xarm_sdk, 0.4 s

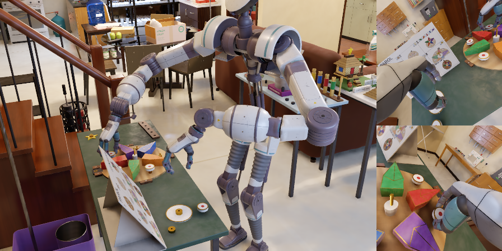R 684 -333 849, 1 0 -100, 96 27 1, 36, tips 21 29 153, 31 85 154, 5 86 154. L 613 162 964, -1 0 -100, -91 42 1, 54, tips 21 -20 153, 30 -95 154, 6 -95 155. Camera 1436 1262 1819, -56 -70 -43, -77 64 -3
right.set_servo_cartesian([684.2, -333.4, 848.8, 179.4, -0.1, 105.8])
right.set_gripper_position(254)
right.move_thumb(20.9, 29.4, 152.8)
right.move_index(30.7, 84.6, 154.2)
right.move_middle(4.9, 86.0, 154.0)
left.set_servo_cartesian([613.5, 161.6, 963.6, 179.6, 0.0, -114.5])
left.set_gripper_position(388)
left.move_thumb(21.3, -20.3, 153.2)
left.move_index(30.2, -94.9, 154.5)
left.move_middle(6.1, -95.2, 154.9)

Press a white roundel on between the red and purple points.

right.set_servo_cartesian([683.6, -333.4, 851.4, 179.5, -0.1, 105.9])
right.set_gripper_position(148)
right.move_thumb(24.2, 58.7, 144.7)
right.move_index(29.7, 65.3, 148.6)
right.move_middle(5.7, 75.9, 151.1)
left.set_servo_cartesian([613.9, 161.6, 965.0, 179.7, 0.0, -114.5])
left.set_gripper_position(386)
left.move_thumb(21.5, -19.9, 153.4)
left.move_index(30.2, -94.7, 154.5)
left.move_middle(6.1, -95.1, 154.8)
